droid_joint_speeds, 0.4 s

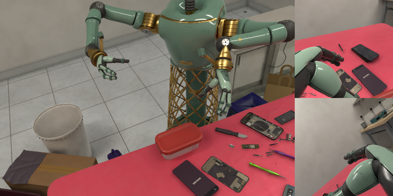R joints 144 56 18 102 63 -39 -51, 455 -142 1010, 1 100 -4, 100 -1 8, 81, tips 13 -10 103, 18 89 104, 3 90 105. L joints 124 56 68 126 -121 -74 136, 458 172 919, 44 -42 -79, -67 -74 2, 81, tips 13 10 103, 18 -89 104, 3 -89 105. Torso joints 553. Camera 1122 275 1524, -68 -34 -65, -36 93 -10

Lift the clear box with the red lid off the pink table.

[0.00, 0.01, 0.00, 0.01, 0.00, 0.00, -0.01, 0.00, 0.000, 0.000, 0.000, 0.000, 0.000, 0.000, 0.000, 0.000, 0.000, -0.48, -0.80, -0.09, -0.58, 0.03, 0.03, -0.01, 0.00, 0.000, 0.000, 0.000, 0.000, 0.000, 0.000, 0.000, 0.000, 0.000, 0.001]
